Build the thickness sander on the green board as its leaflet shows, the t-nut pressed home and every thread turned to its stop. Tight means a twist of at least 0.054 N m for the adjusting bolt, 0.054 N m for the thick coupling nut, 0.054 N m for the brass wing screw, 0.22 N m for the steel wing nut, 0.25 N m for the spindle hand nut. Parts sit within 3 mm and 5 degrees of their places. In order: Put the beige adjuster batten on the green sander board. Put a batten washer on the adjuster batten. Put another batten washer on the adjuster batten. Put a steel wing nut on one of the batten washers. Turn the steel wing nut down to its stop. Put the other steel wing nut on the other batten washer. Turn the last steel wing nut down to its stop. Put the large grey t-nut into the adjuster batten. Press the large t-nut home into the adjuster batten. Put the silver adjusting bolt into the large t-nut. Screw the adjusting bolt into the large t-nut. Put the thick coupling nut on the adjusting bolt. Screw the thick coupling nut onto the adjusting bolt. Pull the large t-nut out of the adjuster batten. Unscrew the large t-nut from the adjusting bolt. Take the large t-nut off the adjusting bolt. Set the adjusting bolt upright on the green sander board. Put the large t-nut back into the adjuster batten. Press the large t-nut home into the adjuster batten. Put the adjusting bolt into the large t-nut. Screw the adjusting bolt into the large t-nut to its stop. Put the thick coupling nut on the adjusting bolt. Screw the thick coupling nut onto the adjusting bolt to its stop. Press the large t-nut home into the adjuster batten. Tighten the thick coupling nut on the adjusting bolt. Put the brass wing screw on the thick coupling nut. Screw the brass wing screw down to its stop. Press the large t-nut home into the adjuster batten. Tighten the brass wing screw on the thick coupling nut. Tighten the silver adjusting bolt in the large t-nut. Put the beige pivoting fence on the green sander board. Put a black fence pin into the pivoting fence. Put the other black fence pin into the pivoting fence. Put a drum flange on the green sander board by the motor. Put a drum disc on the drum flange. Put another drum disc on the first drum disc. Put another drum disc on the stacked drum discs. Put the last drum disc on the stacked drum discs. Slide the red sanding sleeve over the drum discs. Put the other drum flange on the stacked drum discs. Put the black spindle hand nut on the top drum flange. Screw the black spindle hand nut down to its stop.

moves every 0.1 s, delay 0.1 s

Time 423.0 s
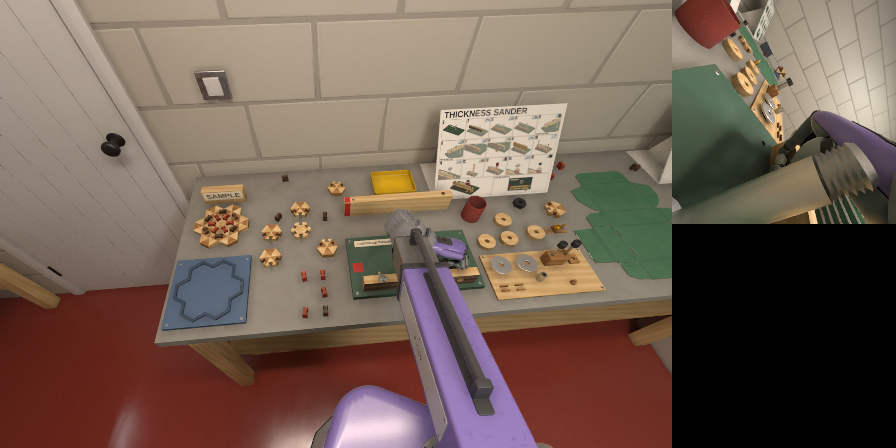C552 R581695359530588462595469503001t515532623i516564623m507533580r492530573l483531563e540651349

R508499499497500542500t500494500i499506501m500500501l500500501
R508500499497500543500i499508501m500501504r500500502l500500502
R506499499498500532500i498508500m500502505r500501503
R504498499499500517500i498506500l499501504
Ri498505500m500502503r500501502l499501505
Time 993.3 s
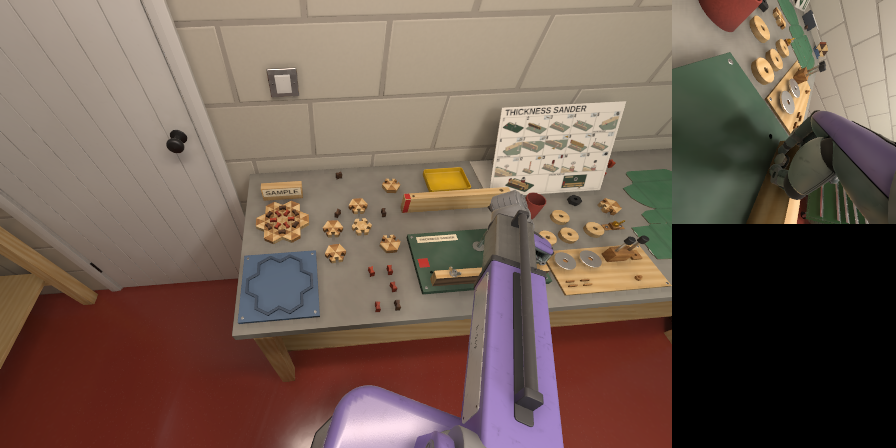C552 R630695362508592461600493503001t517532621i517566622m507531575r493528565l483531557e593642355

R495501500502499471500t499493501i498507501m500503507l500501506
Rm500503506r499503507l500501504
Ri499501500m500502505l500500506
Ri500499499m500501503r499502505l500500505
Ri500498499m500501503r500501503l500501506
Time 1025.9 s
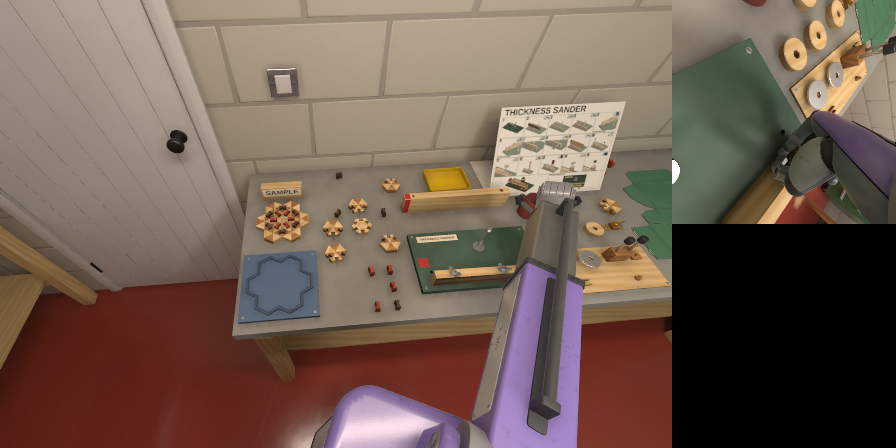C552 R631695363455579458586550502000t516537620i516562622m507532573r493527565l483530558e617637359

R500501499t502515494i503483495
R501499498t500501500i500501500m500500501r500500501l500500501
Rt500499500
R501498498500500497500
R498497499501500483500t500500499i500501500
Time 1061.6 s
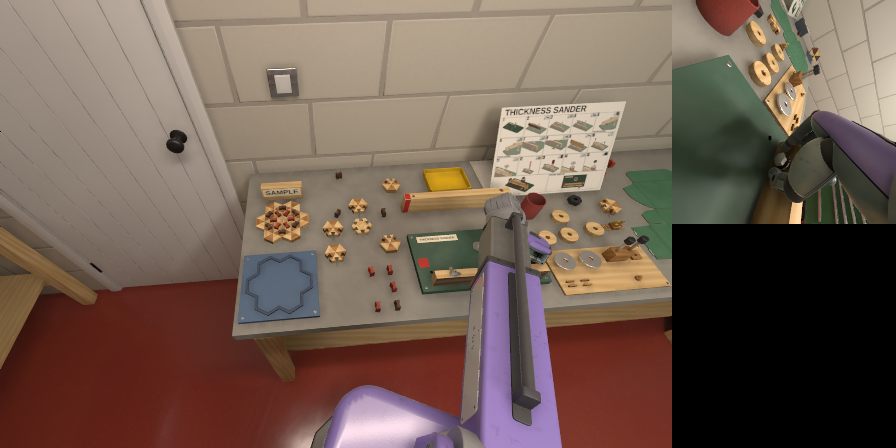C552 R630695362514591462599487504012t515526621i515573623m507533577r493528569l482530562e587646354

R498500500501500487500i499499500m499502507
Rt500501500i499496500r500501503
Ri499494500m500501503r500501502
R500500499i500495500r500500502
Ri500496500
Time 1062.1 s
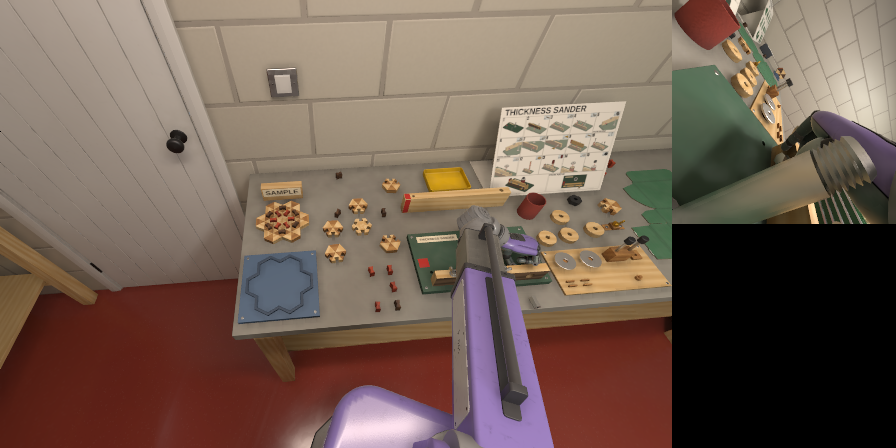C552 R630695362537586464592462503013t515526622i515574623m506536586r492531577l482532570e578654353

Ri500501500
R500500499500500497500t500504500i500499500
R499500499501500493500t500507500i500495500
Rt500510500i501491499
Rt500504500i501490499
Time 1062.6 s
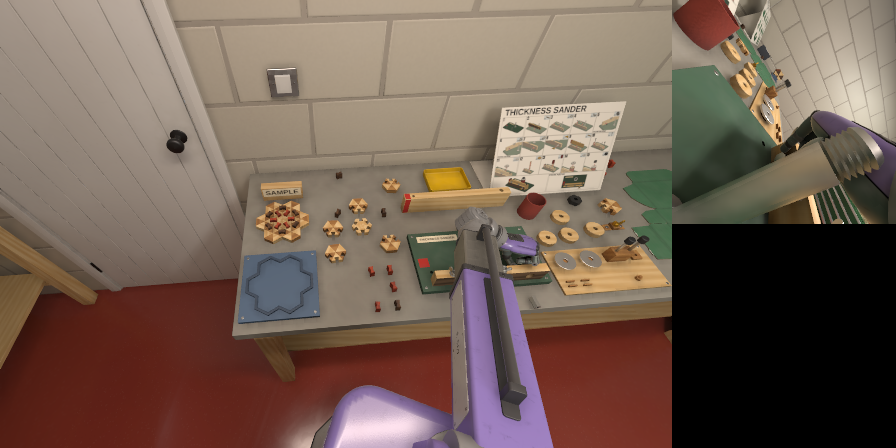C552 R630695362540584464591458503008t515529622i515570623m506536587r492531578l482532570e577656353

Rt500503500i500501500
Rt500503499i500499500
Rt502517493i502484496m500499497r500499497l501500498
Rt504528486i505470490m500498496r500499496l501499496
R501499499500500501500t503524488i504474491m500498496r500499496l502499496
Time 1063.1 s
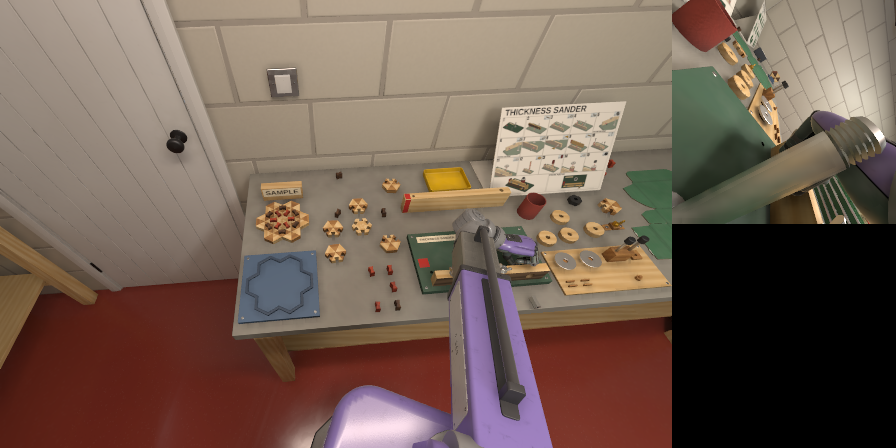C552 R630695362542584464590456503000t515536621i515566623m506536586r492531578l482532570e577656353

Rt502515494i503484496m500498496r500499496l502500496
R501501499500500502500t501512495i502488497m500498496r500499496l502500496
R502503499500500504500t502513495m500499496r500499496l501499496
R504503499498500517500i502487497m501499496r500499496l500499496
R506502499497500532500t502516493i502483495m501499496r500499496l500499496
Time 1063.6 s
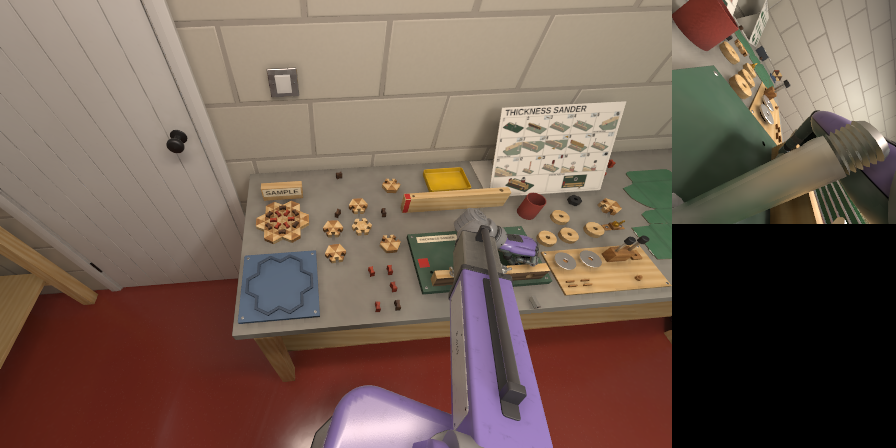C552 R630696362539585464591459503000t515537621i516564622m506533580r492529572l484531563e578656353

R507502499496500543500t502519492i503479494m500499496r500499496
R507502499496500548500t503521490i505475492m500499496r500499496l500501498
R507502499496500549500t503524488i505472490m500499496r500500496
R506499500497500547500t503525486i501475489m500500496l500501499
R505498500499499533500t502517492i497491496r499501498l500500499
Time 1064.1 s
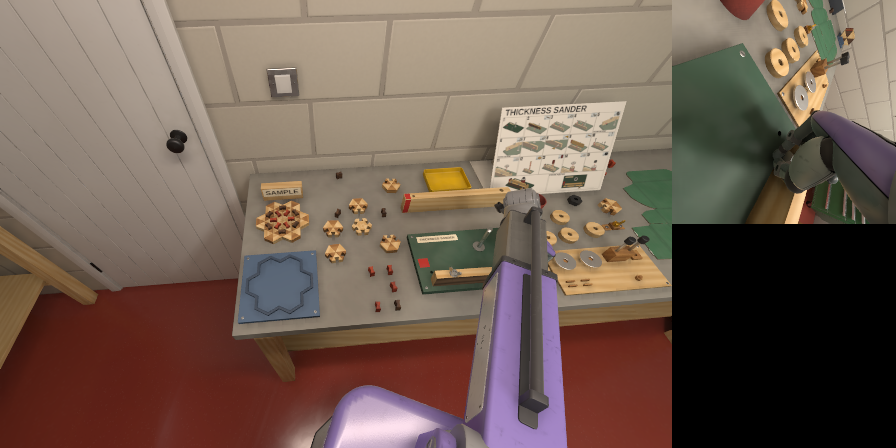C552 R630697362478588458597526503000t517542619i523551620m507532574r493527566l483531558e604640357

R505500499t501516495i499492497m500500497
Rt503515497i499499500m500500498r498502501
Rt503513498i499501500
Rt503512498i499502500
Rt504511498i499503501m500500501r499501501l500500502
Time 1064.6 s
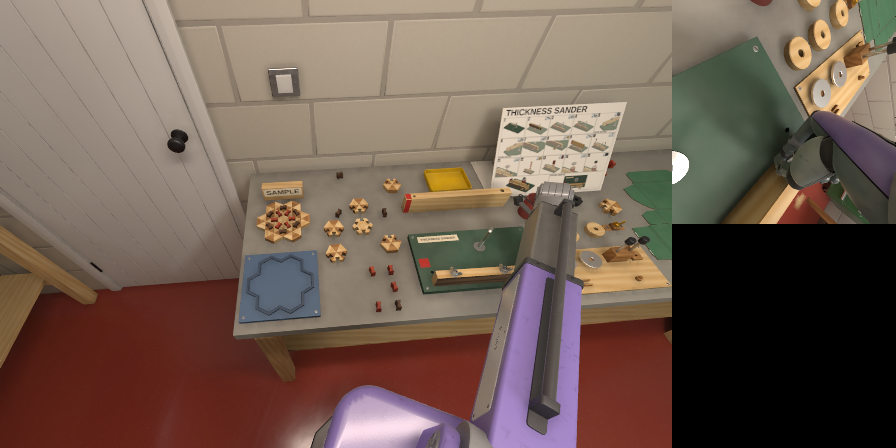C552 R630696363455579458586551503000t512543622i519546618m507533571r494527560l483531556e617637359

R507501497t503501499i498510503m500500505r498502507l501500506
R508500497t502489499i496519505m500499509r498503514l500501511
R508500497500500501500t502485499i496523505m500501509r498503514l500502512
R508499497500500493500i496526506r498504513
R506498497502500478500i495530505m499503508r498505512l500501505
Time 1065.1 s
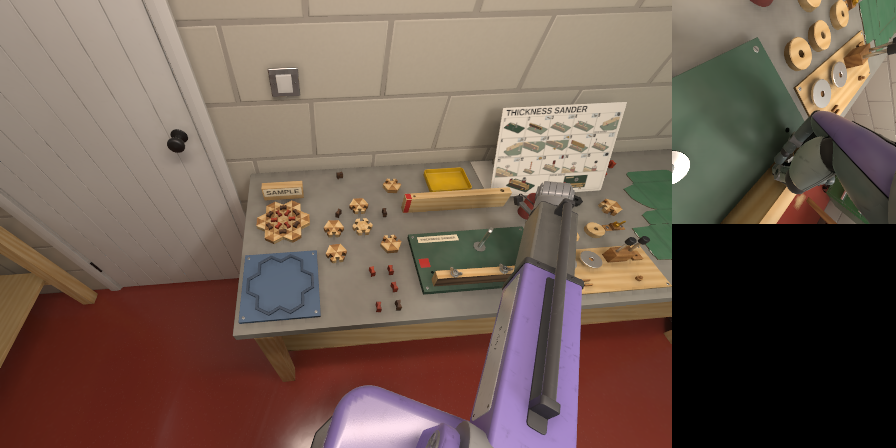C552 R630695363455579458586551503000t514533622i519547618m507533579r494526565l482531565e617637358

R504497496503500464500i494534505r497505512l501501502
R502495495504500458500i494535503r498505509l501500501
R494498496504500456500i496517500
R491500498504500455500i499499500r500501500
R493500498503500462500i499493500r500499498
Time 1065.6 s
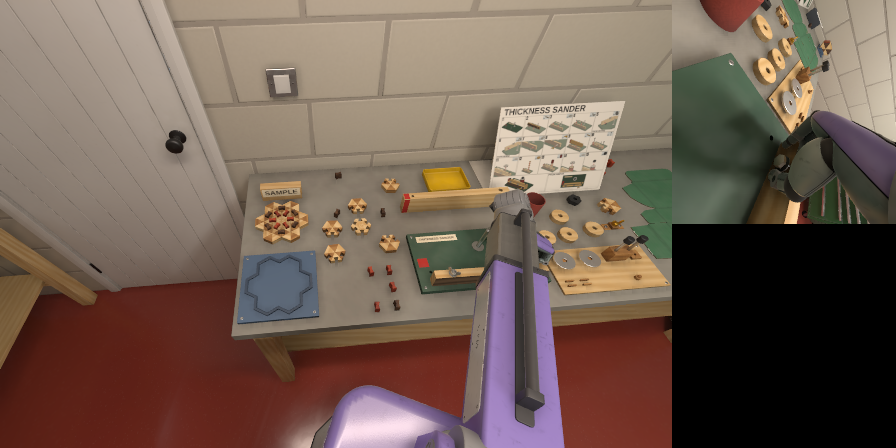C552 R630695362505592461600496503017t515526622i515581623m506536587r491532580l482532570e591643355

R496499498502499478500i499490500
Ri500491500
Ri500493500
Ri500495500
Ri500495500
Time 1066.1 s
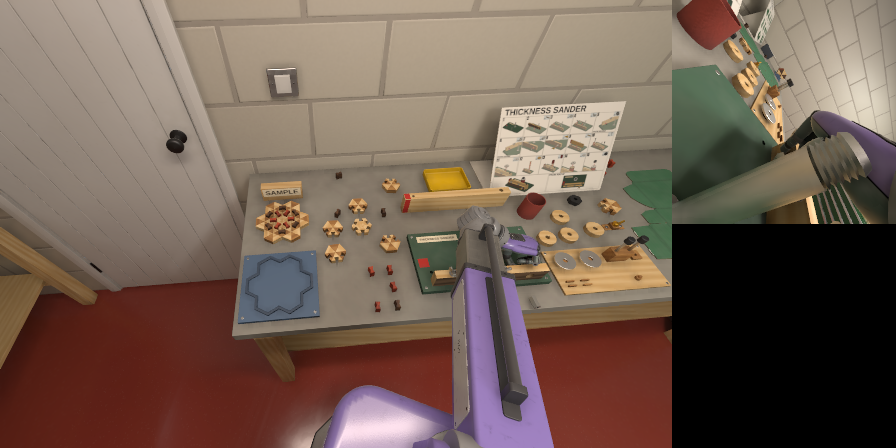C552 R630695362536586464593462504012t515526622i515570623m506536587r491531579l482532570e578654353

R500500500501501496500t501504500i501494499
R500500499501501493500t500507500i500499500
R499500499500500494500t500510500
Rt501505498i501494499m500500499r500500498
Rt502516493i503478495m501499496r500499496l501500497
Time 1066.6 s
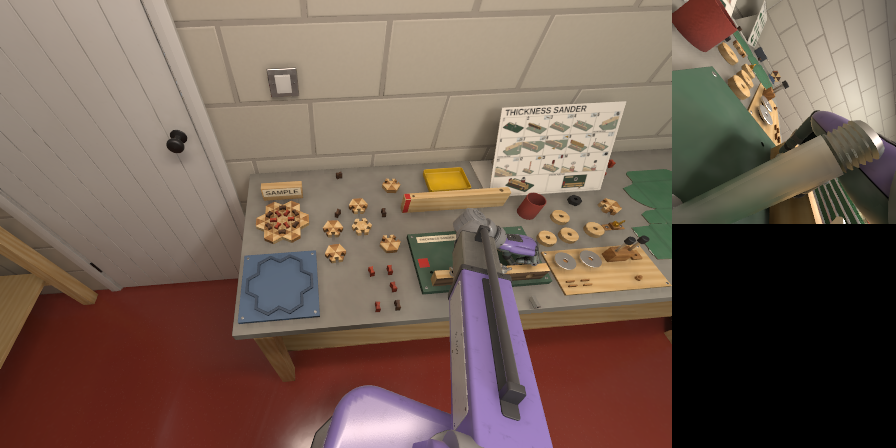C552 R630695362542584464590456503004t515532622i515567623m506536587r491531579l482532570e577656353

R501500499t504526486i506467488m501498496l502499496
Rt503521490i505473491m501498496r500499496
R500500499500500501500t503524488i505472489m500498496r500499496l502499496
R501502499500500502500t504527486i506468487m500498496r500499496l501499496
R502503499500500505500t504528485i506466486m500499496r500499496l501499496
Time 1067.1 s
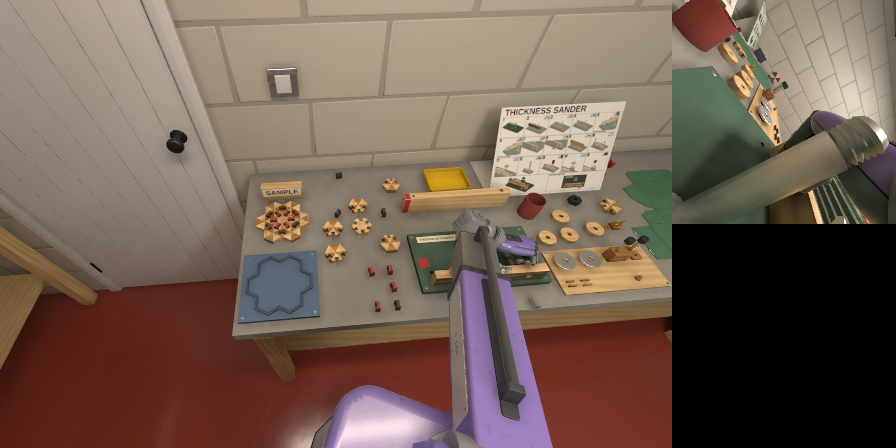C552 R630695362542583464590456503000t515536620i516562622m507534581r491530575l483531565e577656353

R504503499499500518500m500499496r500499496l501500496
R506503498497501532500t505528485m500499496r500499496
R507503498496501543500m500499496r500499496l500500498
R507503499496500548500t506527485m500499496r500499496l500500498
R506503499497499550500
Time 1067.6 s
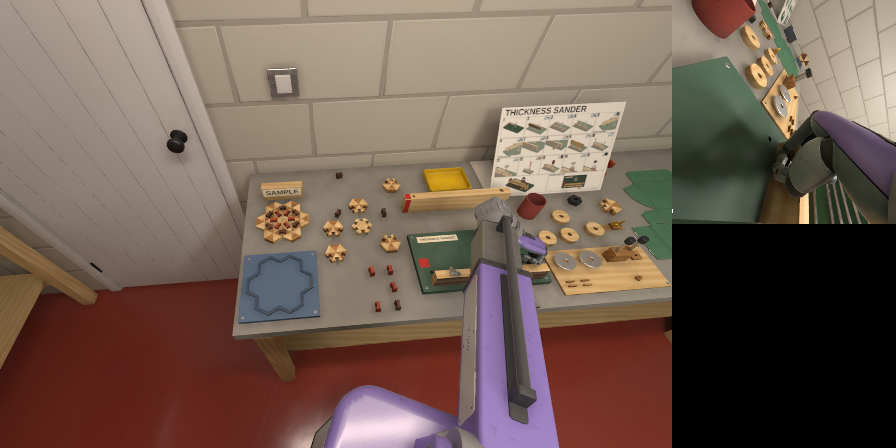C552 R631696362508592461600492503000t514537620i517562622m507532575r491529569l484530559e590645355

R505503499497499548500i505468486m500500497r500500496l500501499
R503502500498500533500
R501502500499500515500
Rt505529485m500501498r499502501
hold
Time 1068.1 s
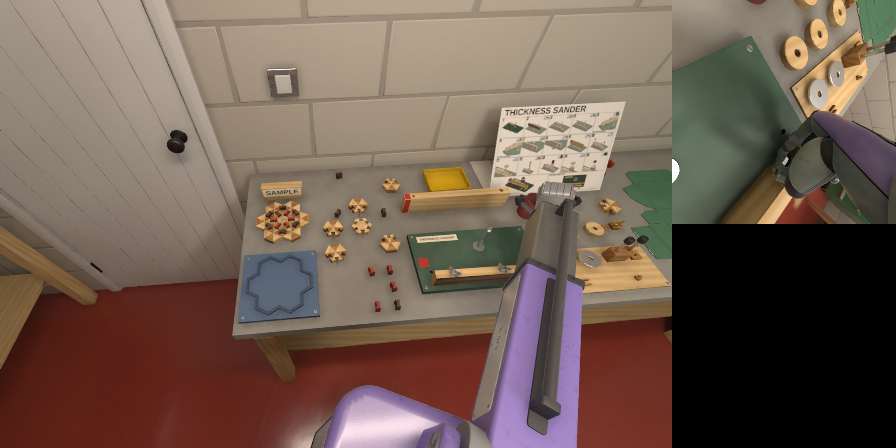C552 R631696363455578457586551502000t515536620i517561622m507532571r493526562l483531556e617637359

hold
R500502500t503516493i502481494r499501501l500500501
R501501500t500502500i500498500m500500501r500500501l500500501
Rt500499500i501500500r500500501l501500500
R501500500501500498500i501500500r500500501l501500500
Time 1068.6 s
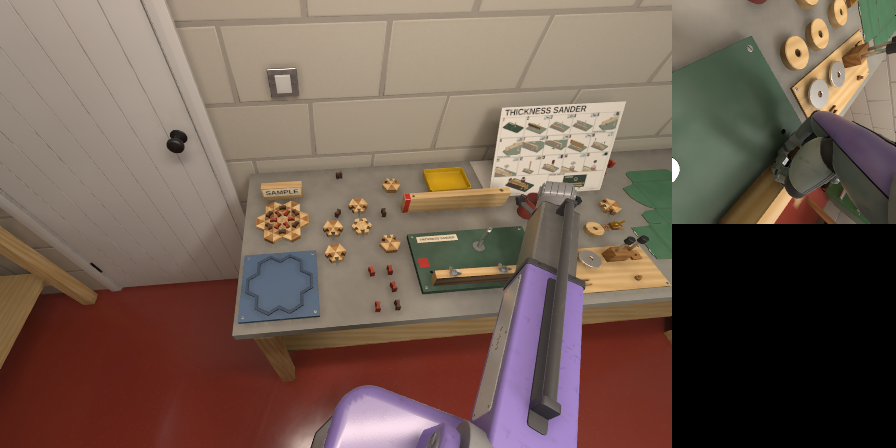C552 R631695362455578457586551502000t515535621i516563622m507533570r493526561l482531556e617637359

R499498500502500483500t500500499i500501500
R496497499503500468500t500500499
R493496498503499459500t500497499i499504500
R492498498504499456500t500493501i499507501m500501507r499501505l500499505
R492499499504499454500i499506500m500502507r499503508l500500508
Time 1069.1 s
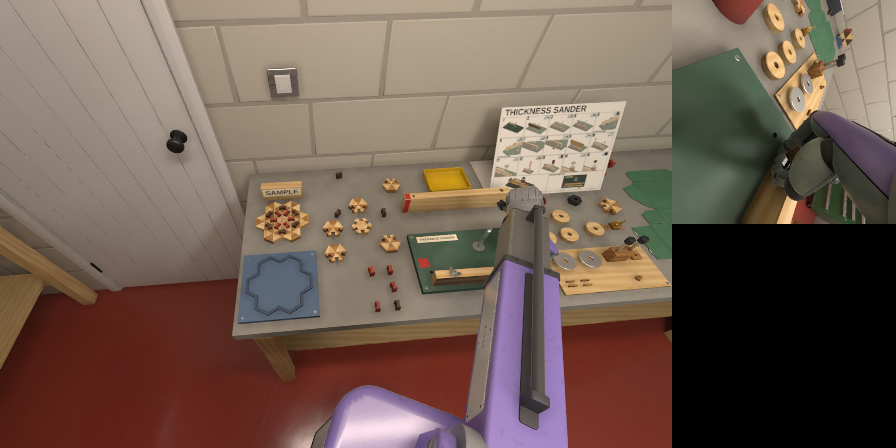C552 R631695362492591460599510503002t515532620i516566623m507533571r493526563l483531556e600639356

R493501500504500457500i499502500m500501507r499502508l500500508
R495500500503500471500t500499501m500501503r499503508l500502508
R498500500m500501507
Rr499502505l500502505
Rm499501506
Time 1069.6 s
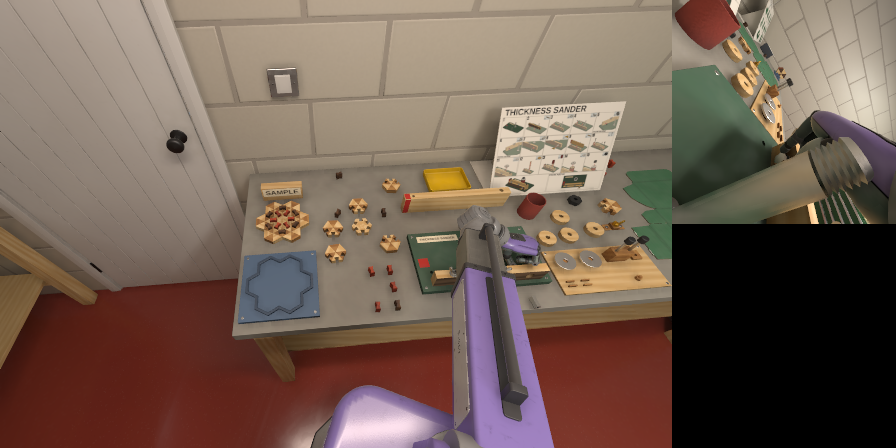C552 R630695362536586464593462503010t515526622i515569623m507534582r492530575l482532567e579654353

Rm499501503
R500500499500500498500t500503500i500497500m500501502l500500502
R499500499500500494500t500507500i500493499
R499500499501500493500t500509500i501491499m500501501
Rt501503499i501496499l501500500
Rt502511495i502487497m500499497r500500497l501500498
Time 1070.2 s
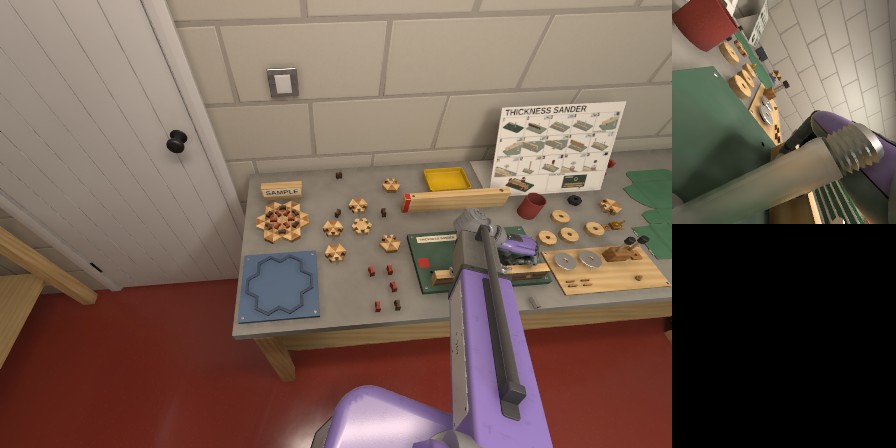C552 R630695362541584464590457503003t515532622i515565623m507536586r491531578l481532570e577656353

R500500499500500501500t503522489i504474491m500498496r500499496l502499496
R501501499t504528485i506466486m500498496r500499496
R502502499499500503500t504526487m500498496r500499496l502500496
R503503499499500512500t504523489i506470488m500498496r500499496l502500496
R505502499498500527500t502514494i503478493m500499496r500499496l501500496
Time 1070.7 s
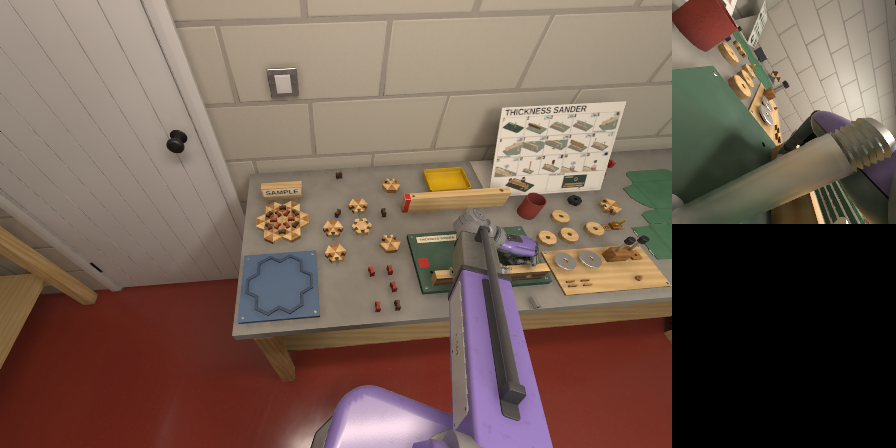C552 R630696362541584464590457503000t515537620i516563622m506534582r491530574l483531566e577656353

R506502499497500539500i504478493m500499496r500499496l501499496
R506502499496500547500t503517492i505474491m500499496r500499496l500499496
R506502499496500549500t503521490i505472489m500499496r500499496
R506502499496500550500t504525488i506469487m501499496r500499496l500500498
R504500500498499539500t504526487i506468486m501499496r500500496l501501498
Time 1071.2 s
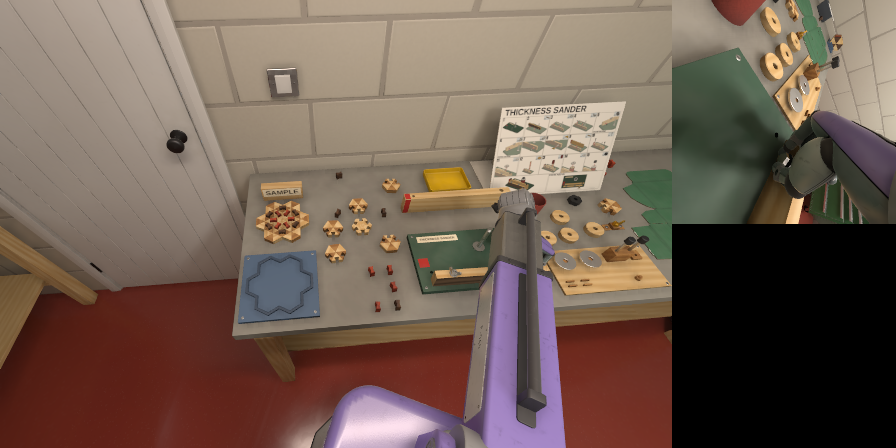C552 R630697362484590459598519503000t515536619i516561622m506532576r492528569l483530559e601640356

R502500500499499522500t503526486i505474488m500500497
Ri505472487m500500497r498503502
hold
hold
R501500500t500519491i503476491m500501499r498501501l500500501
